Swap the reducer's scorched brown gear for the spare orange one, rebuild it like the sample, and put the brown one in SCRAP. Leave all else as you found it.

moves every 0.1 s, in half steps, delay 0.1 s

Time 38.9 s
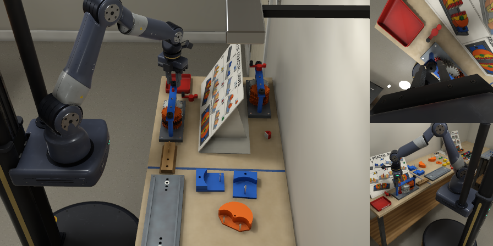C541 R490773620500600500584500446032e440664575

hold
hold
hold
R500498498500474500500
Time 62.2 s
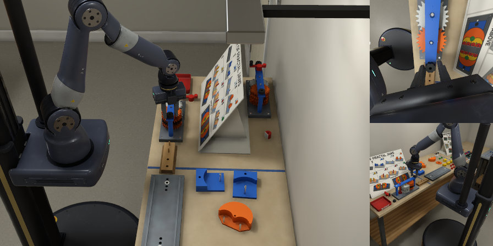C541 R487774573500600500600500504032e433654552

R500500500500618500500
R500498498500618500500
R500498498500610500500
R498498498500570500500
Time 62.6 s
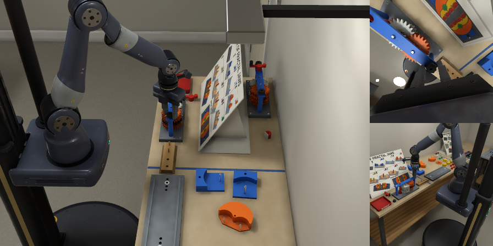C541 R487774573500600500574500433032e433654552

R498500498500524500500
hold
hold
R500498500500500500487
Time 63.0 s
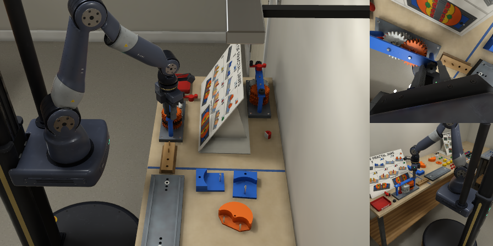C541 R487774573500600500559500419032e433654552

hold
hold
hold
R500500498500492500500
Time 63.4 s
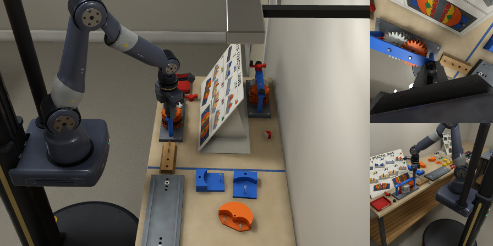C541 R487774573500600500559500419024e433654552

R500500498500450500493
R500500498500406500504
R500500498500386500500
R500500496500382500500
